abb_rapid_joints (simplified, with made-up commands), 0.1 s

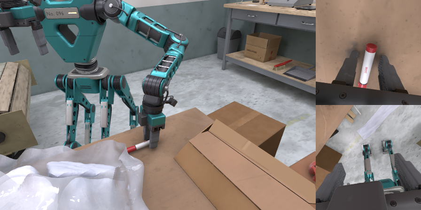R joints 109 5 -86 84 -72 97 -100, 407 50 331, 0 0 -100, 0 -100 0, 94. L joints 24 62 -33 87 70 -78 -42, 433 422 17, 8 -11 -99, 81 59 0, 40. Torso joints 130. Camera 965 553 498, -84 -15 -52, -15 99 -4
T_ROB_R: MoveAbsJ [108.7,5.2,-86.5,83.5,-71.9,97.0,-99.9], v10, fine, tool0;
T_ROB_R: g_MoveTo 94.0;
T_ROB_L: MoveAbsJ [24.3,62.0,-33.0,87.1,70.2,-77.7,-42.3], v10, fine, tool0;
T_ROB_L: g_MoveTo 39.7;
Set_torso [129.8];

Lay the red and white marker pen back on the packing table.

T_ROB_L: MoveAbsJ [24.3,62.1,-32.9,87.3,70.3,-77.8,-42.3], v10, fine, tool0;
T_ROB_L: g_MoveTo 40.6;
